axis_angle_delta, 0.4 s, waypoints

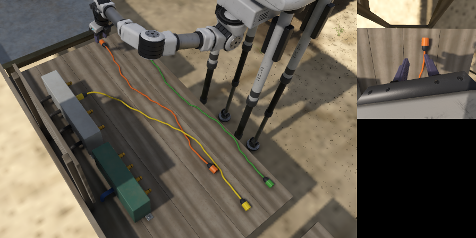R 604 -475 93, 5 -25 -97, -97 -24 1, 40. Base. Camera 1081 673 1133, -39 -43 -82, -79 60 6

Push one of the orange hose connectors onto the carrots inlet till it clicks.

position: -2.4 -3.3 -2.2; rotation: -0.03 0.00 -1.00 12.0
base: 0.0 0.0 0.0
